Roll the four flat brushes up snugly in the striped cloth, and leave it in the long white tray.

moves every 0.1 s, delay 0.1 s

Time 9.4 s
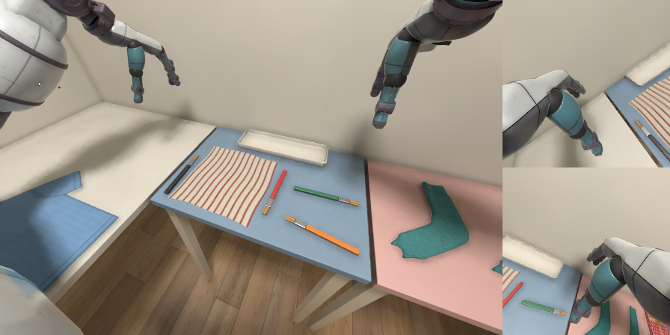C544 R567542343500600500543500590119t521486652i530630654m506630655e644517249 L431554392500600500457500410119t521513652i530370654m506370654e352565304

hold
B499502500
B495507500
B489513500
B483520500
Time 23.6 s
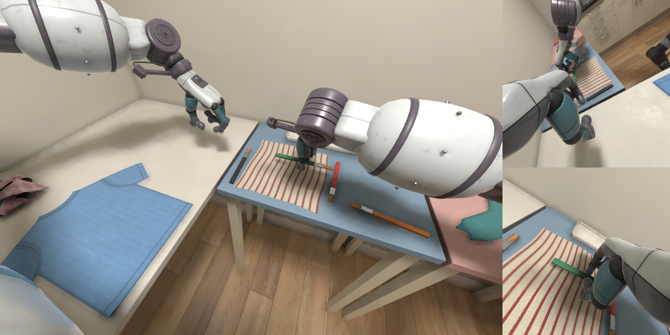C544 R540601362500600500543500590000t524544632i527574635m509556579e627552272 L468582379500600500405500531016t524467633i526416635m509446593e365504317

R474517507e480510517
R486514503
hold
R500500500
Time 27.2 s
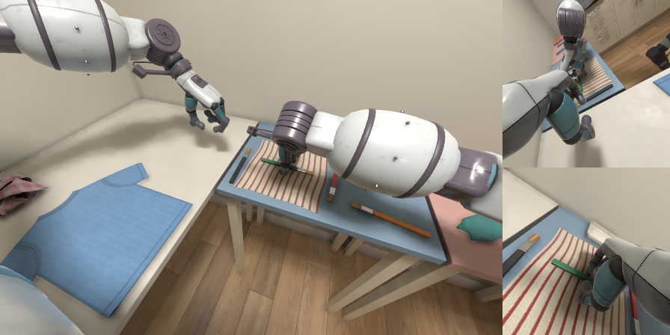C544 R532607365500600500542500591011t524536633i526580635m509555592e619556279 L468582379500600500405500531016t524467633i526416635m509446593e364504317

R520476483500501500500
R532486473500502500500
R542494465500502500500e536496462
R548500460499502500500e539497454
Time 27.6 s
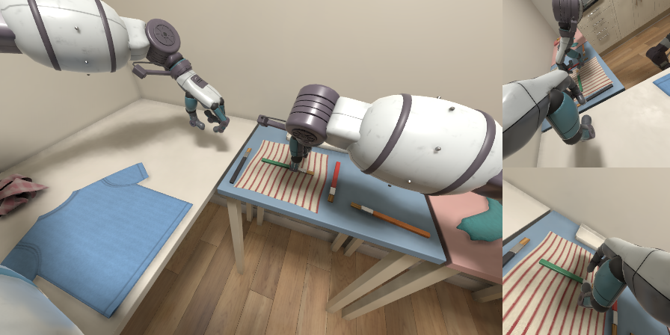C544 R540598358500600501544499590016t524533633i526584635m509555592e627551273 L468582379500600500405500531016t524467633i526416635m509446593e365504317

R548500460499503500500e539496450
R548500460e536498447
R547501460499502500500e534497444
R548501460499503500500e530498442
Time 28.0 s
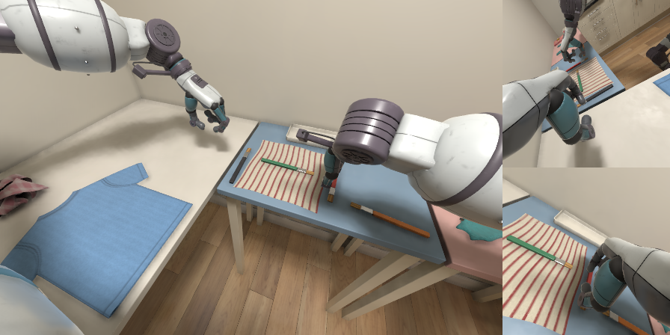C544 R559598342500600501547499589016t524533633i525584635m509555592e643550253 L468582379500600500405500531016t524467633i526416635m509446593e364505317

R548501460499503500500e527496440
R547501461499503500500e524496438
R543503464e520497439
R535511470e513500449
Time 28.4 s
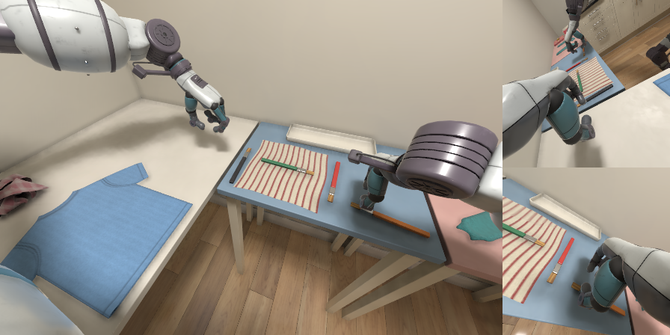C544 R579598326500600501550500587016t524533633i525584635m509555592e654548228 L468582379500600500405500531016t524467633i526416635m509446593e364505317

R526519478499501500500e508503462
R514515488
R505506496
R500501500
